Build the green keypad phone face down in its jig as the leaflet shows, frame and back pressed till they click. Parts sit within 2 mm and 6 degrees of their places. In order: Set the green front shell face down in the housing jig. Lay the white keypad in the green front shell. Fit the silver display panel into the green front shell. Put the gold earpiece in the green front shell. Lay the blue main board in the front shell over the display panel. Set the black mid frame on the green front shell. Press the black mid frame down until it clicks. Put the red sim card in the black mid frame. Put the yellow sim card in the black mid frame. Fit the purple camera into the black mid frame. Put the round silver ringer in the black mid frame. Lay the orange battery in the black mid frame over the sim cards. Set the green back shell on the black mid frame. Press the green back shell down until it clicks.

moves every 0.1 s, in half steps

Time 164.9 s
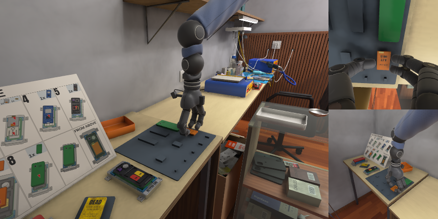C521 R525586415500600501557499582035t500470659i515528660m485528660e598438466

hold
hold
R500498497
Rt500507500i500495500m500495500
hold
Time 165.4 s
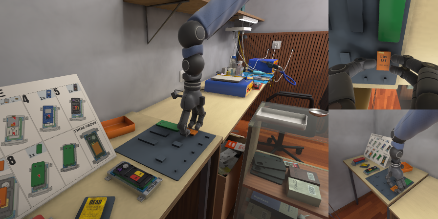C521 R525586415500600502557499582033t500472659i515527660m485527660e598439466

Ri500495500m500495500
Rt500499500i500500499m500499500
Rt500501498i500499499m500498499
hold
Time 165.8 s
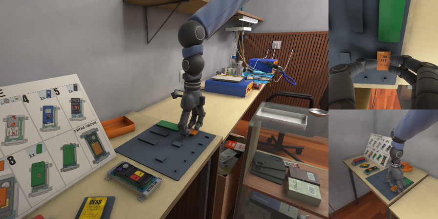C521 R525586415500600502557499582027t500475658i515524660m485524660e598439466

Rt500502499i500498500m500497499
hold
hold
Rt500503499i500498499
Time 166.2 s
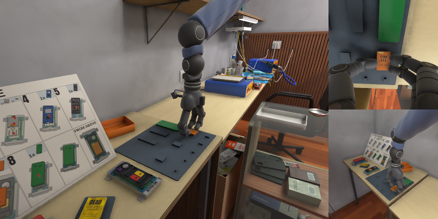C521 R525586415500600502557499582027t500475659i515524660m485524660e598439466

hold
hold
R500492497
R498482496
R495468493
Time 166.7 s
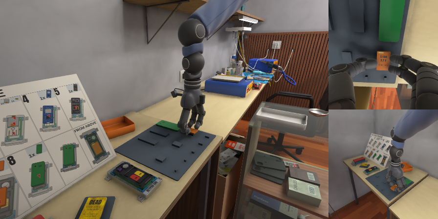C521 R524584415500600502557499582027t500475659i515524660m485524660e598438466

R489456485
R476456464
R462464441
R448474426e423490471
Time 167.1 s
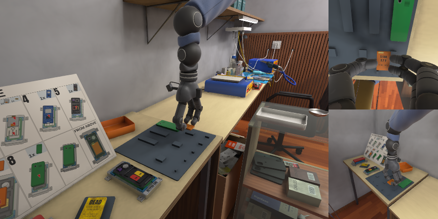C521 R518576406500600502557499582027t500475659i515524660m485524660e592434464

R442482418
R439486415
R442492415
R442494415
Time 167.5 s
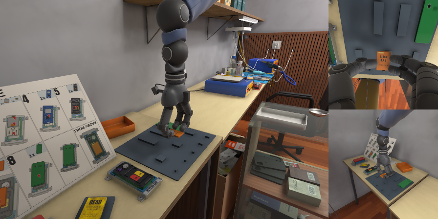C521 R506574389500600502558499582027t500475659i515524660m485524660e574433456

R440496414e414506452
R440498414e414508446
R440498414
R440500414
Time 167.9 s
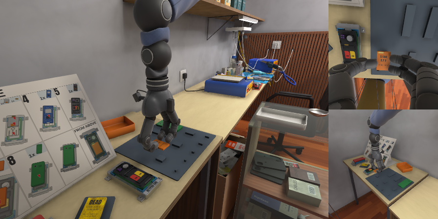C521 R493574371500600502558499582027t500475659i515524660m485524660e555435444

R443502417
R445504421
R451506432
R462512444
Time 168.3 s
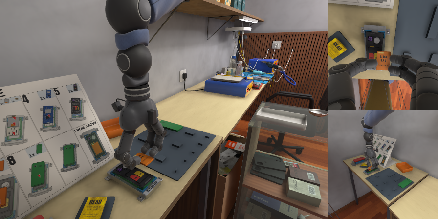C521 R483575357500600502558499582027t500475659i515524660m485524660e541439433

R471518458
R483520474
R492516488
R498512496
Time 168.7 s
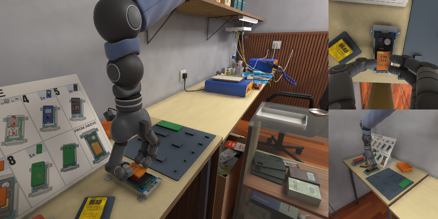C521 R479579351500600502558499582027t500475659i515524660m485524660e536443428

R501506499
R501502499
hold
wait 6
Ri500497498
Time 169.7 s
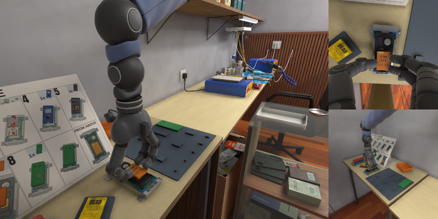C521 R479580352500600501557499582027t500475659i515524660m485524660e536444428

hold
hold
R500500497
R500504497501500499500
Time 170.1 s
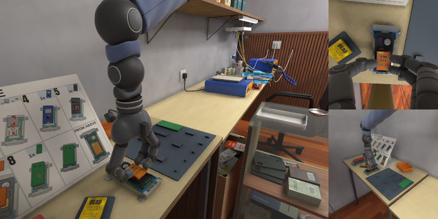C521 R479580352500600501558499582027t500475659i515524659m485523660e536444428

R500506497
R500508497
R499508499
R500506500
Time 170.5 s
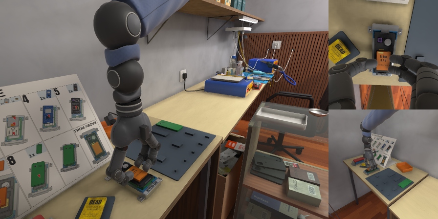C521 R479582352500600502558498582027t500475659i515524659m485523660e535445427

hold
R500500497
hold
Rt500502499i500498499m500498499
Rt500501500i500499500m500499500
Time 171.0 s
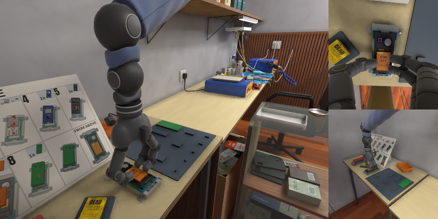C521 R479583352500600502558498582027t500475659i515524659m485523660e535446427

Rt500499500i500501500m500501500
Rt500498500i500502500m500503500
Rt500497500i500503500
Ri500502500
hold
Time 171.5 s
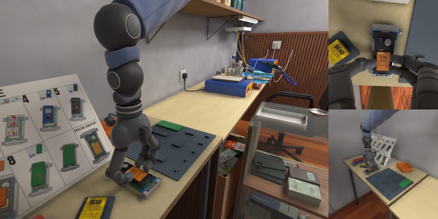C521 R479583352500600502557498582031t500472659i515526659m485526660e535446427

Ri500500501
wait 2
R500492497
R500488497t500505500i500496500m500496500
R501488499t500506500i500495500m500495500
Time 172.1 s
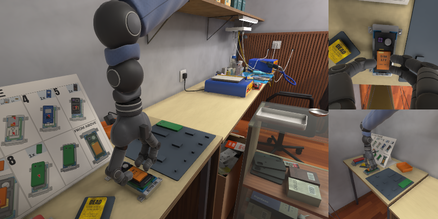C521 R479581351500600502557498582028t500474659i515524660m485525660e535445427

R501494499i500495500m500495500
R500498497499500501500t500503500i500495500m500495500
Rt500502500i500495500m500495500e503502503
R500498497497500500500t500503500i500496500m500496500
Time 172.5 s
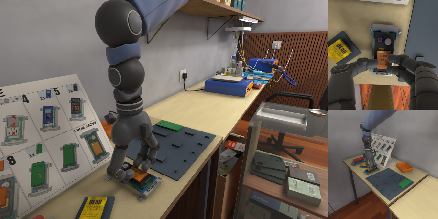C521 R479581351500600501557499582018t500478659i515518660m485519660e536444428

Rt500503500
R500500497499500501500t500500499
Rt500502498i500497499m500497499
Rt500500499i500499500m500499500
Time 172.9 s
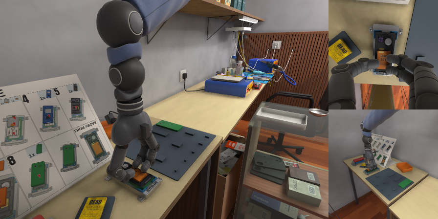C521 R479581351499600500557501582013t500480658i515516660m485516660e536445428

R499500499t500502499i500498499m500498499
R500502497t500501501i500501500m500501500
R500504497
Rt500501501
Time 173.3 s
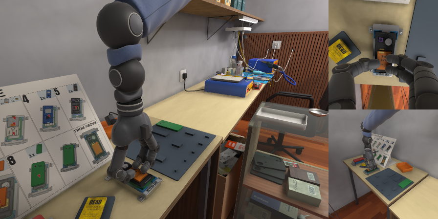C521 R479582351499600500557501582012t500481658i515516660m485516660e536445428

hold
R501498499i500501501
hold
R503498497
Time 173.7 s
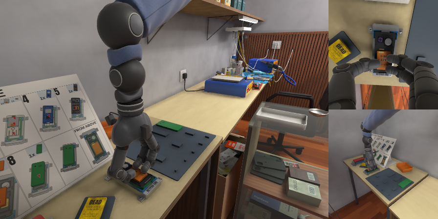C521 R479582351499600500557501582012t500482658i515516660m485517660e536445429

hold
hold
hold
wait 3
R501498496
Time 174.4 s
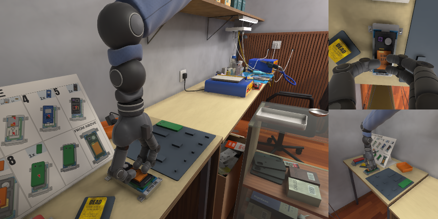C521 R479582351499600500557501582012t500482658i515517660m485517660e536445429

R501492496
R500486497
hold
Rt500496500i500504500m500504500
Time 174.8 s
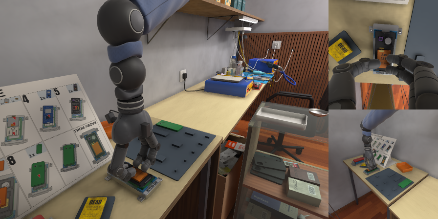C521 R479581351499600500557501582012t500482658i515517660m485517660e536444429

R501498499t500490500i500510500m500510500
hold
hold
hold
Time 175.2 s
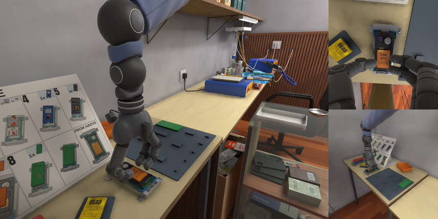C521 R480581351499600500557501582031t500473658i515526660m485526660e537444429

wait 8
R500498497
hold
hold
R500492497
R501484501500500503500t500497500i500503500m500503500
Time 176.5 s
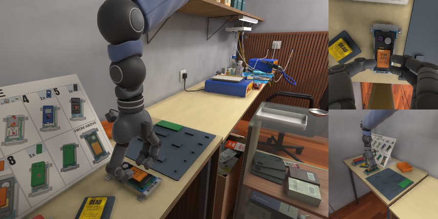C521 R479580351499600500557501582032t500472658i515527660m485526660e537444429

R507478517502500507500t500492500i500508500m500508500
R515476535504500514500
R523480558505500521500
R528486576506500527500e583482569
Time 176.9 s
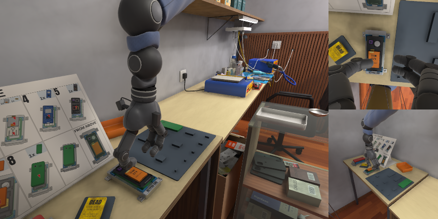C521 R483576361487599503557505582047t500464658i515534660m485534660e545440436

R532492590509500529500
R535494596513500530500
R535496599514500529500
R533498597515502525500
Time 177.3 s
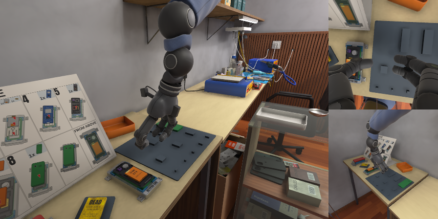C521 R488575379469594510555510583048t500464658i515534660m485534660e565438451

R533500600515502516500e592500551
R532500599513502509500
R531500600510502501500
R531502600507502493500
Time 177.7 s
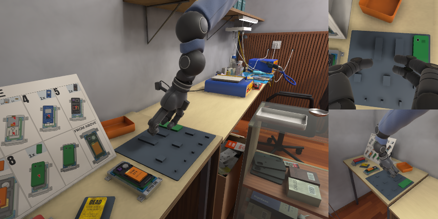C521 R496575404463591519556506583048t500464658i515534660m485534660e583438460

R528500601501502484500
R528504601496502478500e550474516
R526508591492502474500
R521512581489502471500
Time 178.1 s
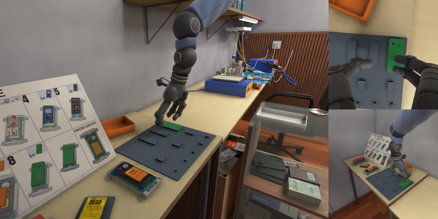C521 R502577424478596515557500582048t500464658i515534660m485534660e593433464

R514522562484502470500
R508528539484500472500
R501526520485500478500
R499518507489502482500
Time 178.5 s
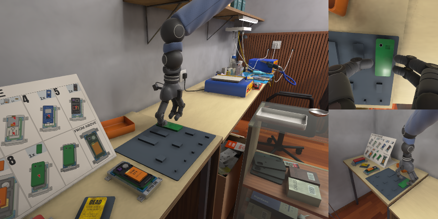C521 R504583432494600505557499582048t500464658i515534660m485534660e591435463

R500512500492502488500
R500506497
hold
hold
hold
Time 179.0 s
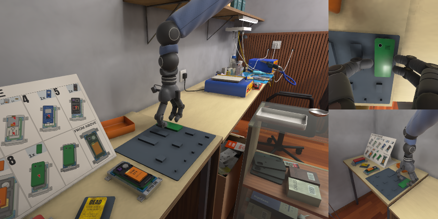C521 R504585432500600501558499581048t500464658i515534660m485534660e588436462

hold
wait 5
R500502497
R500506497
R501508499501498499500
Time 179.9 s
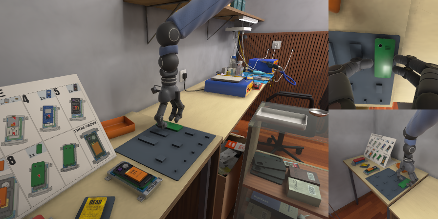C521 R504586432500600501558499581048t500464658i515534660m485534660e588437462

R501506499
R500504497
R500502497
hold
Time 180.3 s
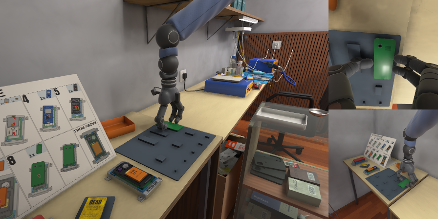C521 R504587432500600502557498582048t500464658i515534660m485534660e587438462

Rt500504500i500496500m500496500
Ri500495500m500495500
Rt500504500
Ri500499500m500500499
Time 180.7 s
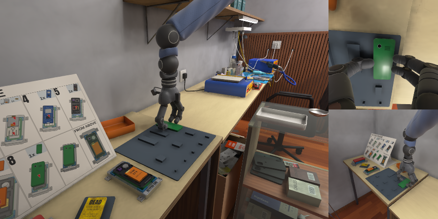C521 R504587432500600502557498582042t500467659i515531661m485531660e587438462

Rt500504499i500499499m500499499
Ri500498499
Rt500504499m500498500
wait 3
R500492497
R500482497
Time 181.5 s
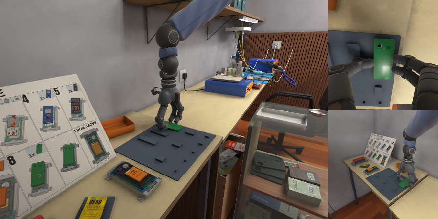C521 R504587432500600502557498582042t500468659i515531660m485532660e587438462

R497466492
R493454481
R486452455
R477458430e464480483
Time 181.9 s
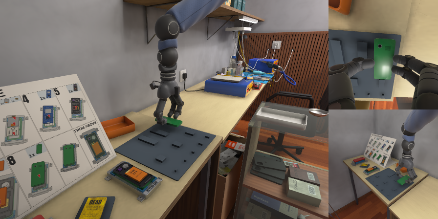C521 R503579428500600502557498582042t500468659i515532660m485532660e587433461

R468470410e446486476
R464480400
R465490396
R465492396
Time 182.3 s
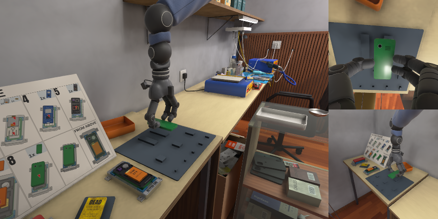C521 R496575409500600502557498582042t500468659i515532660m485532660e574431455

R465494393
R465494396
R462496396e428510457
R462498396e425508449
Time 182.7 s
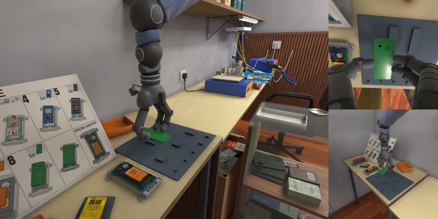C521 R488574387500600502557498582042t500468659i515532660m485532660e558433446

R462500396
R465502396
R467500405
R472506415
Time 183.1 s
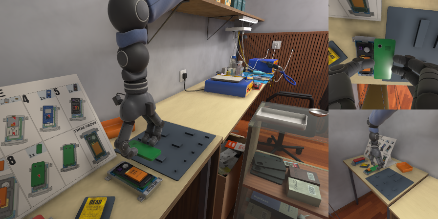C521 R481574366500600502557498582042t500468659i515532660m485532660e543436435

R476510428499498501500
R482512443
R488514465
R495514482
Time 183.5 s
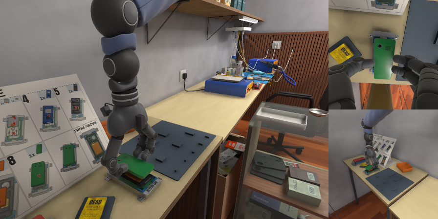C521 R476577354500600502557499582042t500468659i515532660m485532660e536440427

R500512494
R500506497
hold
R500498497
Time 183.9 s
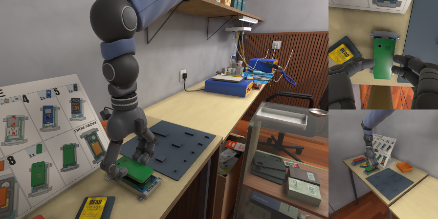C521 R476579353500600501557499582042t500468659i515532660m485532660e535441427

hold
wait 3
R500498497501500499500
hold
hold
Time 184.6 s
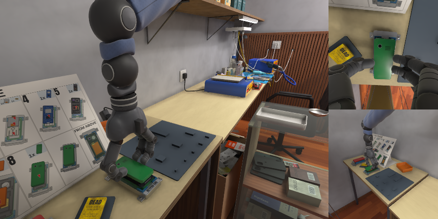C521 R476579353500600502557498582042t500468659i515532660m485532660e535441427

hold
R501502499
R501504499
R500506497501502501500
R500506497
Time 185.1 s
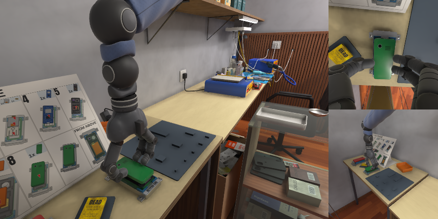C521 R476580353500600502557498582042t500468659i515532660m485532660e535442427

R500506497
R499506499
hold
R500500497
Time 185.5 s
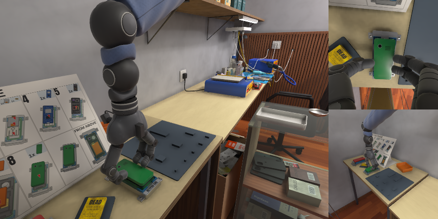C521 R476582354500600502557498582042t500468659i515532660m485532660e534443426

hold
Ri500498499
Rt500501500i500499500m500499500
Rt500499500i500501500m500501500
Rt500497500i500502500m500502500
hold
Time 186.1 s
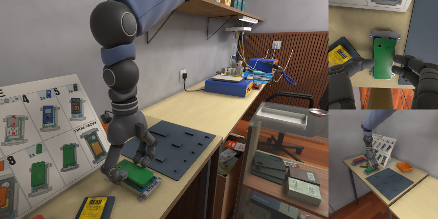C521 R476582353500600502557498582043t500467659i515532660m485532660e534443426

hold
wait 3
R500496497
R500494497
R500492497t500503500i500495500m500495500
